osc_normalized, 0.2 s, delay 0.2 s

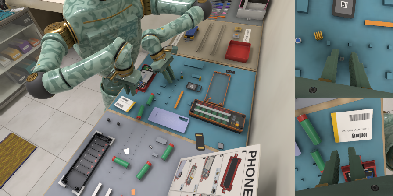R 481 -114 72, -1 1 -100, -88 -48 0, 17. L 495 101 23, 49 17 -86, 35 -94 1, 20. Base. Camera 941 -293 610, -56 31 -77, 57 81 -9

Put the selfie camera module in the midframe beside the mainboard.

[0.000, 0.000, 0.000, 0.000, 0.000, 0.000, 0.69, -0.003, 0.003, -0.030, 0.000, 0.000, 0.000, 0.64, 0.000, 0.000, 0.000]
